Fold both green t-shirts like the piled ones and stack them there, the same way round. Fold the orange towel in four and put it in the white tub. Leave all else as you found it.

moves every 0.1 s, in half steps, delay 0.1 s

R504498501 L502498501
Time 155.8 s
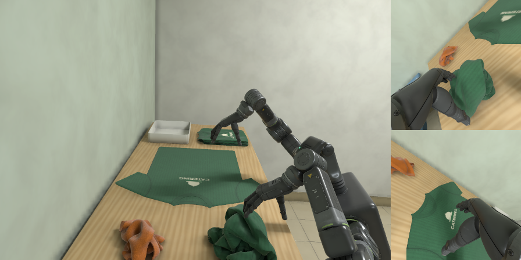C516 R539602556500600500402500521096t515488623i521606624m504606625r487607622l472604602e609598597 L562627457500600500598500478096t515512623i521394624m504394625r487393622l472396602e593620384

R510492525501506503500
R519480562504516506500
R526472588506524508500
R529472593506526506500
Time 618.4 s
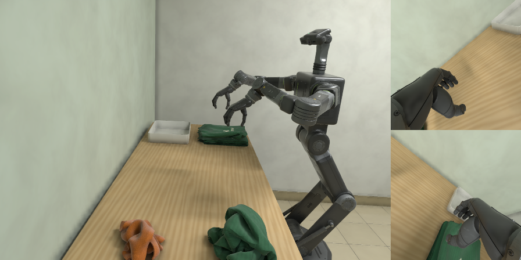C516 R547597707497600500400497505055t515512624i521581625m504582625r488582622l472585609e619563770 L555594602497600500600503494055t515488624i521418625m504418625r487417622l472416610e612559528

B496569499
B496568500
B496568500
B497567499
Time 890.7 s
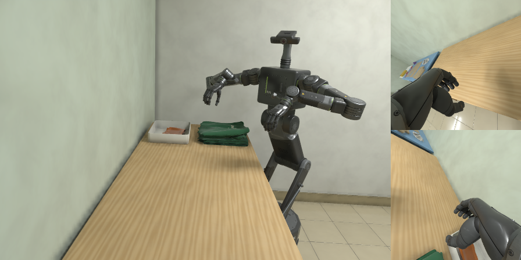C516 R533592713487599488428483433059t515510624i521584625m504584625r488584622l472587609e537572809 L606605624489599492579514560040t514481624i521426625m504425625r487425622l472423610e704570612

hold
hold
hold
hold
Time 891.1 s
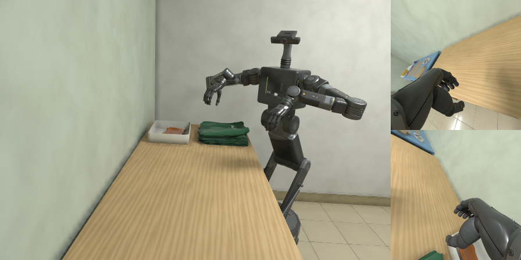C516 R534592713487598488428482433059t515510624i521584625m504584625r488584622l472587609e537572808 L607604624489599491578514561040t514481624i521426625m504425625r487425622l472423610e704570612

R474510527502492501500t500499500i500501500m500501500r500501500
R449520556504484499500m500502500r500502500l501501500
R436524573504482499500
R436524573503482499500t500498500i500502500l500501500
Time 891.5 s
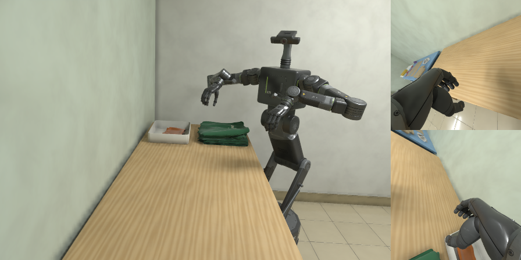C516 R529595718488599489432484428060t515509624i521585625m504585625r488585622l472587609e541569818 L606605624489599492578514561040t514481624i521426625m504425625r487425622l472423610e704570612

R437524571503482499500r500501500l500501500
R436524567502480501500m500501500r500501500
R436526567504480501500l500501500
R436526567504482499500t501499500i499501500m500502500r500501500l500501500
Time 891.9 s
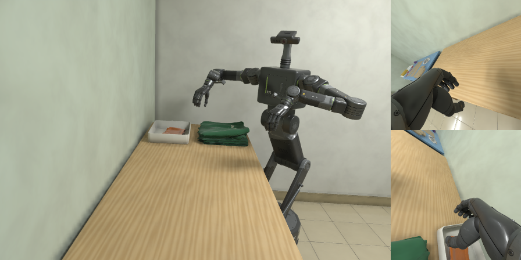C516 R517599731490599490441486421063t514508624i522586625m504586625r488586622l472589609e552558834 L606604624489599491578514561040t514481624i521426625m504425625r487425622l472423610e704570612

R436524567504482499500r500501500
R436524567504482499500t500498500i500502500r500502500l500501500
R436526567504480501500
R436526567504480501500m500501500
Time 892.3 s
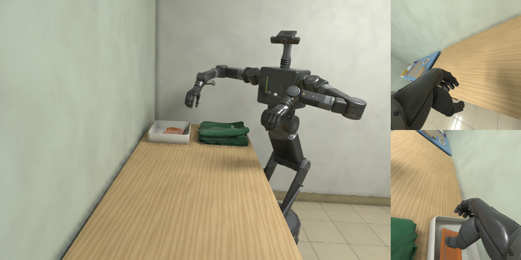C516 R502605747492599492453489412066t515507624i521587625m504588625r487588622l472590609e557552839 L606604624489599491578514561040t514481624i521426625m504425625r487425622l472423610e704570612

R439524565504480499500
R439524565504480499500t500499500i500501500m500502500r500501500l500502499
R438526567504480499500
R440530564504482499500
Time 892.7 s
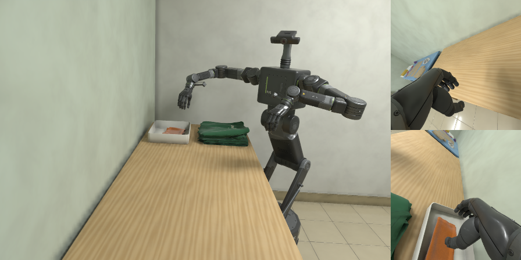C516 R489611762493600493466491406068t515505624i521588625m504588625r487589622l473589609e556554838 L606604624489599491578514561040t514481624i521426625m504425625r487425622l472423610e704570612

R454548547504486499500
R470568530504490499500
R478580522505492498500
R478582522505494498500
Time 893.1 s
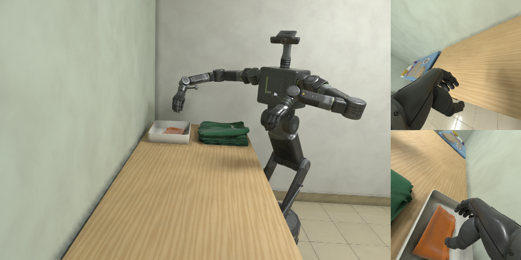C516 R479621772495600495476493403069t515505624i521589625m504590625r487589622l473588610e551561833 L606604624489599491578514561040t514481624i521426625m504425625r487425622l472423610e704570612

R478580522505494498500e477538464
R480574521503494497500e478538460
R488546511503496499500
hold
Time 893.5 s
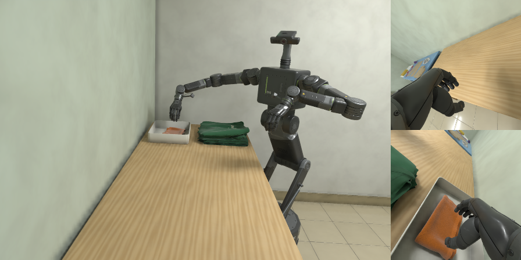C516 R474639777498600497481497402069t515505624i521589625m504590625r487589622l473588610e547570825 L606604624489599491578514561040t514481624i521426625m504425625r487425622l472423610e704570612

hold
hold
R502496501
R500512500
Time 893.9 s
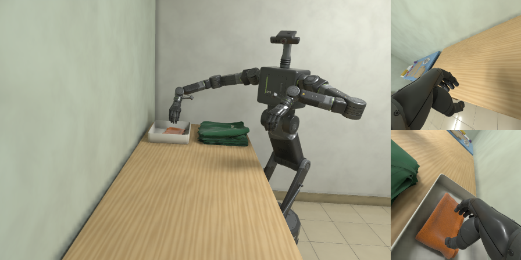C516 R473641778498600498481497402069t515505624i521589625m504590625r487589622l473588610e546571824 L606604624489599491578514561040t514481624i521426625m504425625r487425622l472423610e704570612

R498540499
R498562499
R499570497
R499560497
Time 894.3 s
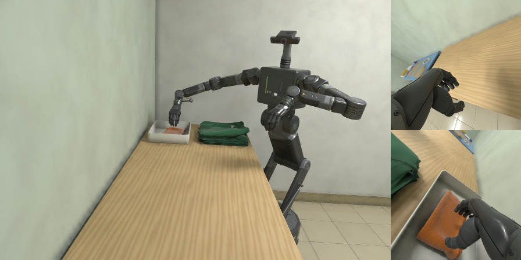C516 R473649778498600498481497402069t515505624i521589625m504590625r487590622l473588610e545575821 L606604624489599491578514561040t514481624i521426625m504425625r487425622l472423610e704570612

R501542498
R502528501
R502524501
R503518499
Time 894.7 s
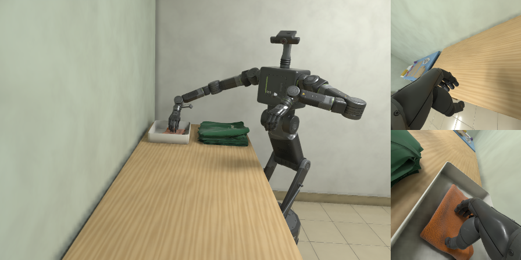C516 R473659778498600498481497402069t515505624i521589625m504590625r487590622l473588610e544582816 L606604624489599491578514561040t514481624i521426625m504425625r487425622l472423610e704570612

hold
Rt500500501
Rt501502501i500498501m500497501r500498500l499501500
Rt501506500i500497500m500499500r500494500l499497500
Rt501512500i500494500m500498500
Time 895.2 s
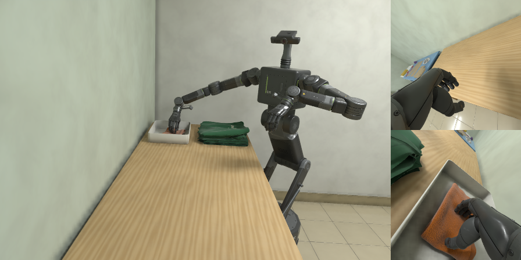C516 R473661778497600498481497402070t515504624i521589625m504589625r487589622l473588610e544583815 L607604624489599491578514561040t514481624i521426625m504425625r487425622l472423610e704570612

Rt501519499i500491500m500496500
Rt501526497i500486499m500493499r500497500l500499499
Ri500487499m500492499r500496500l500497500
Rt501511498m500492499r500493500l500494500
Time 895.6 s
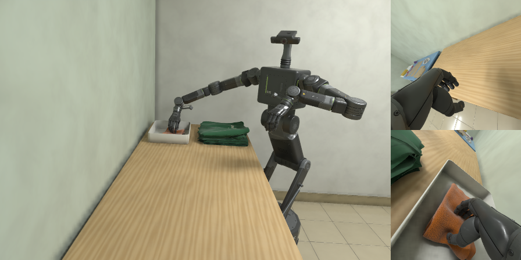C516 R473661778497600498481497402050t515519624i521582625m504586625r487584622l472584609e544583815 L607604624489599491578514561040t514481624i521426625m504425625r487425622l472423610e704570612

Rt500502500i500493500m500493500r500491500l500491500
Rt500498501i500496500r500492500
R502504501t500497501m500497501r500495500l500496500
Rt500493501i500501500m500500501r500501500l500502500
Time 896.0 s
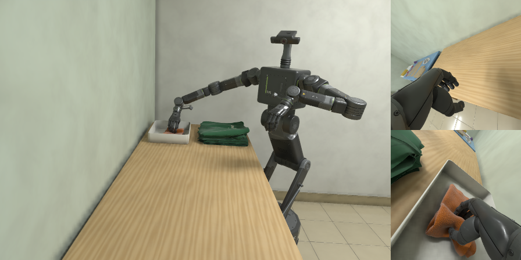C516 R473661778497600497481497402034t516528623i521575625m504578624r487575622l472576609e544583815 L606604624489599491578514561040t514481624i521426625m504425625r487425622l472423610e704570612

Rt499489502i500504501m500502501r500505500l500506500
Rt499489501r500506500l500507500
Rt499490501i500505500m500502500
Rt500491500i500504500
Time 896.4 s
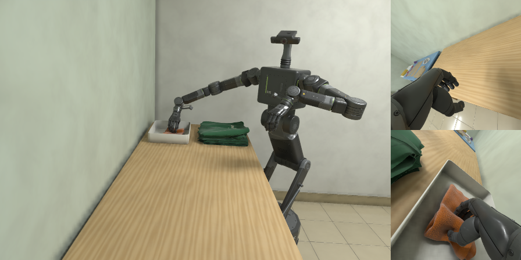C516 R473661778497600497481497402042t515520624i521577625m504578625r487578622l472580609e544583815 L607604624489599491578514561040t514481624i521426625m504425625r487425622l472423610e704570612

Rt500492500i500504500m501501500
hold
Rt501502500i500499500r500496500l500495500
Rt501512499i500495500m500498500r500494500l500494500
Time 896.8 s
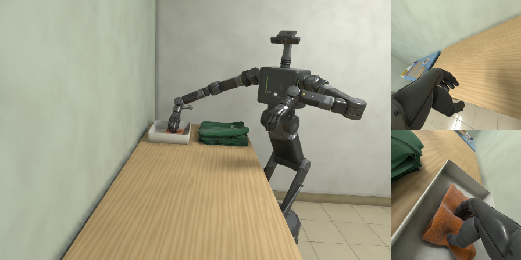C516 R473661778497600497481497402051t514514624i521579625m504580625r487580622l472582609e544583815 L606604624489599491578514561040t514481624i521426625m504425625r487425622l472423610e704570612

Rt502521497i500490499m500495499
Rt502528494i500487498m500493499
Rt503528492i500484497m500491499r500497500l500497500
Rt501517496i500488498r500496500l500495500
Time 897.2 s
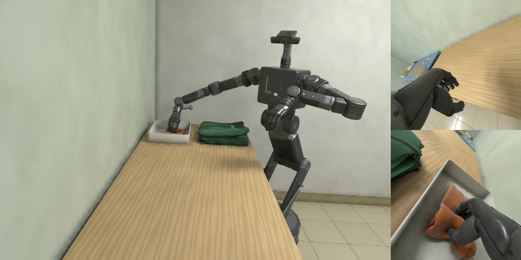C516 R473661778497600497481497402031t516528622i521573625m504576624r488574622l472576609e544583815 L606604624489599491578514561040t514481624i521426625m504425625r487425622l472423610e704570612

Rt501511497m500493499r500495500l500494500
Rt500505500i499492499m500495500r500494500l500495500
Rt500505499m500495500r500495500l500496500
R502506501t500504499r500496500
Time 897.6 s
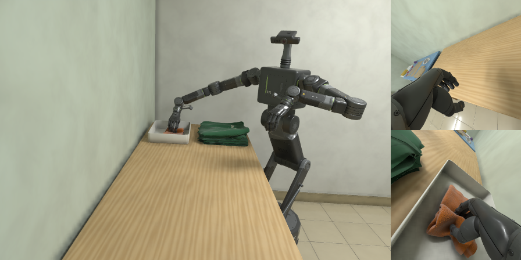C516 R473661778497600497481497402020t516535621i521569625m504571624r487570622l472570609e544583815 L606604624489599491578514561040t514481624i521426625m504425625r487425622l472423610e704570612

Rt501513496i500488498m500494499r500496499l500497500
hold
R501506503t502523491i500483495m500491498
Rt503526489i499481494m500490497r500496500l500498500
Rt503528487i499480493m501489497
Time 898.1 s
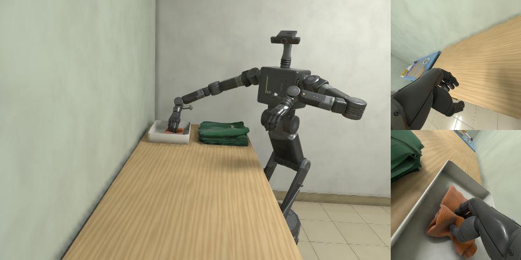C516 R473661777497600497481497402017t516536622i521567625m504568625r487566622l472567609e544583815 L607604624489599491578514561040t514481624i521426625m504425625r487425622l472423610e704570612

Rt503528486i499479493r500496500l500497500
Rt503529486i500479493m501489497
Ri500478493r500496499
Rt503529485r500496499l501498500
Rt503530485i499477492m500488496r500495499
Rl500498500
hold
Rt503531484i499477492l500499500
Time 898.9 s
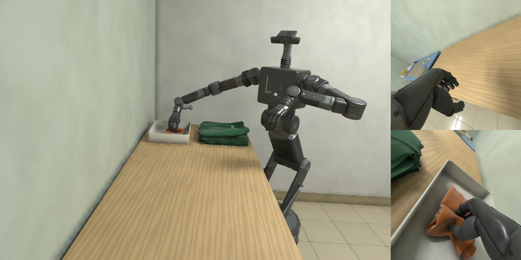C516 R473661777497600497481497402013t516537622i521566625m504565625r487562622l472561609e544583815 L607604624489599491578514561040t514481624i521426625m504425625r487425622l472423610e704570612

Rr501496499l500499500
Rm501488496
Rt504532484
R501508503i499477491l500499500
Rr500496499
Ri500476491
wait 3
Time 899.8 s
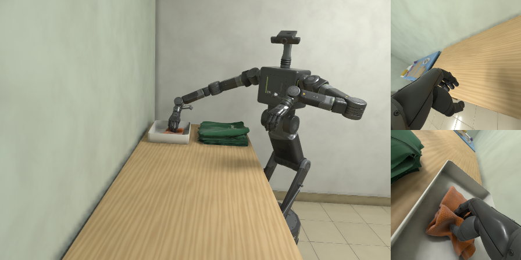C516 R473660778497600497481497402013t517537623i522565626m505565625r487561622l472560609e544583815 L607604624489599491578514561040t514481624i521426625m504425625r487425622l472423610e704570612

R503488497
R505466493
R503452491t503533483m500488495r500496499
R504444489
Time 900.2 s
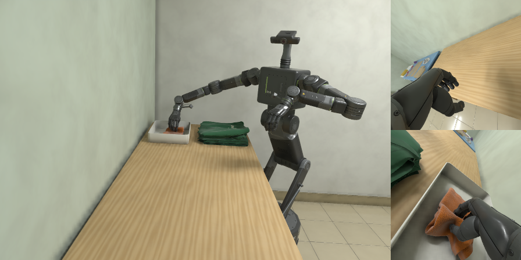C516 R473657777498600498481497402012t518537623i523564626m505564625r487560622l472560609e545581817 L606604624489599491578514561040t514481624i521426625m504425625r487425622l472423610e704570612

R503434480l500499500
R502424469499498502500
R500422464501496503500e496462511
R501422462501496503500
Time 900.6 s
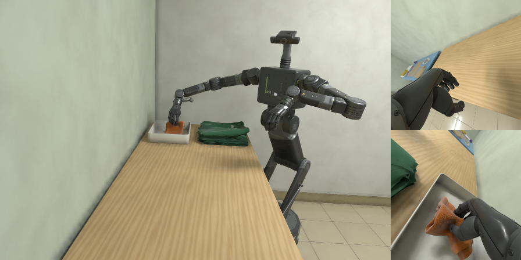C516 R473643772497600498482497402012t518537623i523564626m504564625r487560622l472559609e545575822 L606604624489599491578514561040t514481624i521426625m504425625r487425622l472423610e704570612

R500422464499496502500
R501424462499496504500
R498428451
R500436439499500504500
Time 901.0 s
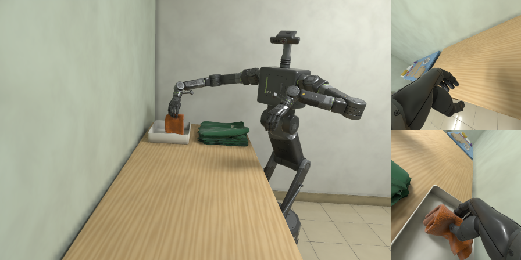C516 R473627764494600498485497401012t518537623i523565626m504564625r487559622l472559609e544569823 L606604624489599491578514561040t514481624i521426625m504425625r487425622l472423610e704570612

R499438432496500505500
R499438432
R499438432497500503500
R499442432496500505500
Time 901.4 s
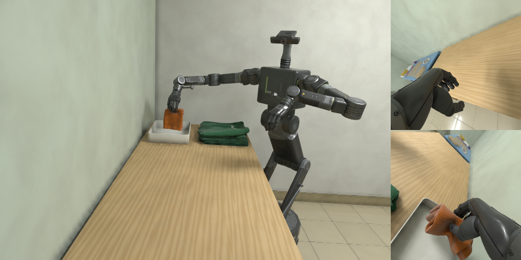C516 R472616752492600496485495401012t518537623i523565626m504564625r487559622l472559609e541567819 L606604624489599491578514561040t514481624i521426625m504425625r487425622l472423610e704570612

R500462432
R502484433
R500498432499498502500
R501500430e480502455
